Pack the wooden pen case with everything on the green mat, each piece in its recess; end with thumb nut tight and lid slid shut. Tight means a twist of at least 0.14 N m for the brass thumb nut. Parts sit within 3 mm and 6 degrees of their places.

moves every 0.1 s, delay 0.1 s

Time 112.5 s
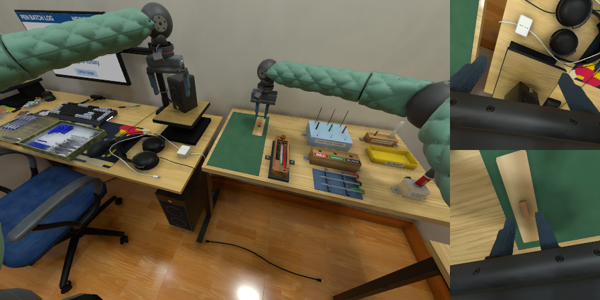C542 R544611437500600500404500529031e629547343 L450568406500600500401500512110e347533335

hold
R501499499
hold
hold
R500505498500499500500e493505504
R500511497e493508504
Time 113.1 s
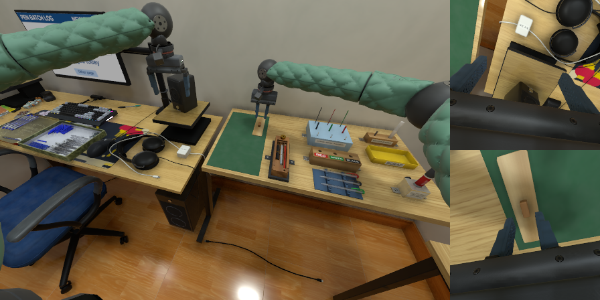C542 R544612437500600500404500529031e629547343 L450568406500600500401500512110e347533335

R500514498500499500500e493512504
R500514499e493513504 Le504500505
R500515499e493513505
R501514499e493511504 Le503500504
R501512498
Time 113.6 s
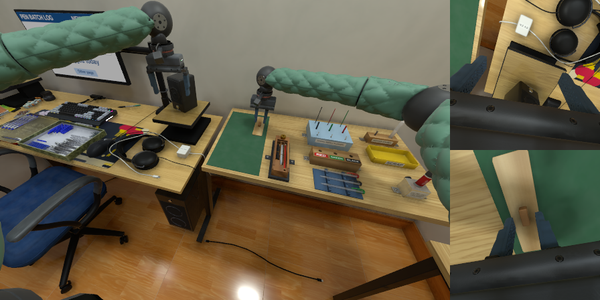C542 R544621437500600500404500528031e629552343 L450569406500600500401500512110e347534335

R501505499
hold
hold
hold
hold
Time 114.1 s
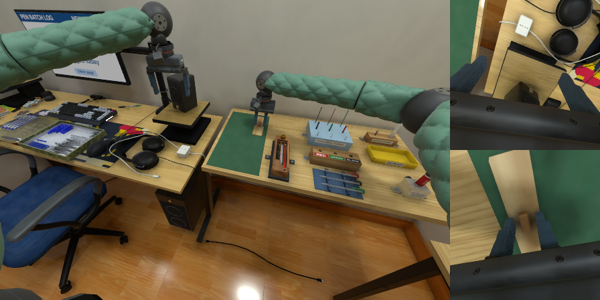C542 R544622437500600500404500528031e629551343 L450568406500600500401500512110e347533335

R500499499500500501477
hold
hold
hold
R501496499
R501486498
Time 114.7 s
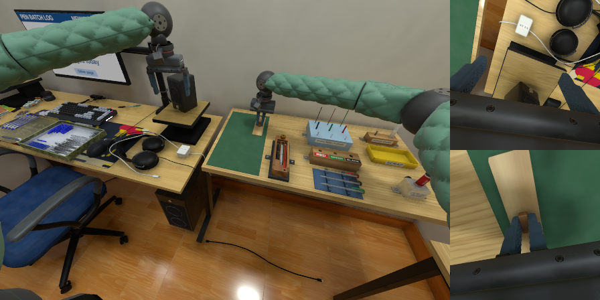C542 R544622437500600500404500528012e629551343 L450568406500600500401500512110e347533335

R501474495
R500465484
R500465471e510485493
R501472459e517487489
R500483451499500500500e519493487
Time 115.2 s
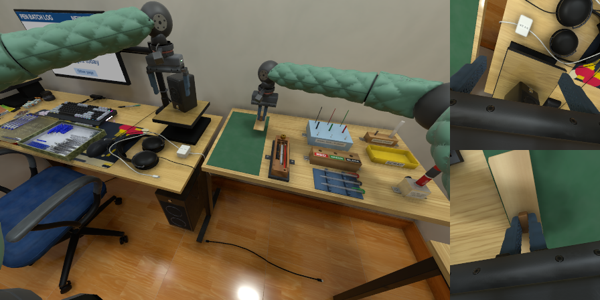C542 R544608429500600501404500528012e636543338 L450567406500600500401500512110e347532335

R500491447
R500499447498500500500
R500498448e518503486
R500500445e519502485
R500499446499500501500e518502485
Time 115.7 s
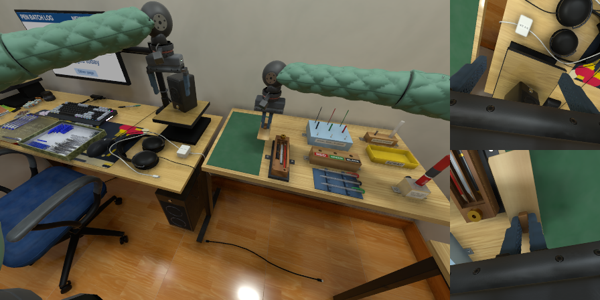C542 R543605401500600500404500527012e649541329 L450567406500600500401500512110e347532335

R500498445e517502485
R500500445e515504486
R500500447498500500500e514503487
R500500446e513502487
R500500445e513503487
